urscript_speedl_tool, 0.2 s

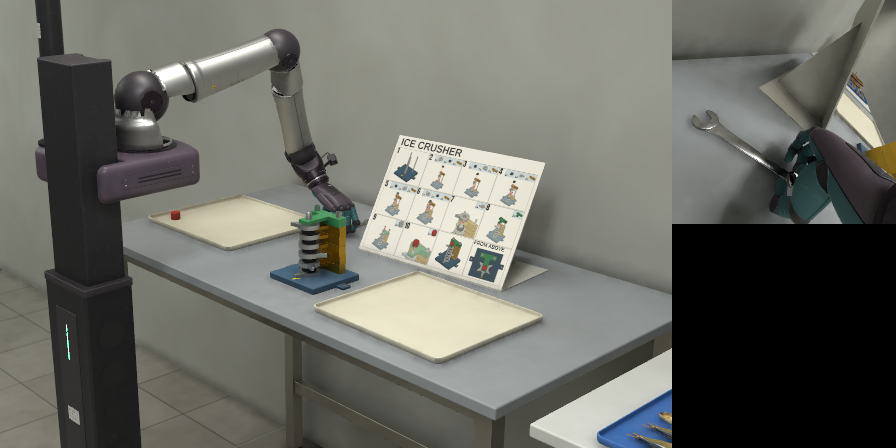R 11 810 2512, 1 100 -1, 80 -2 -60, 13, tips 17 27 107, 17 67 108, 6 44 74, -10 41 66, -21 39 60. Base. Camera 813, 0 30 95, 100 0 0

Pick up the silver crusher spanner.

speedl(in_tool([0.000, 0.000, 0.018, 0.00, 0.00, 0.00]), a=5)
rq_move(219)
set_thumb([0.000, 0.000, 0.000])
set_index([0.000, 0.000, 0.000])
set_middle([0.000, 0.000, 0.000])
set_ring([0.000, 0.000, 0.000])
set_little([0.000, 0.000, 0.000])
set_base([0.000, 0.000, 0.00])
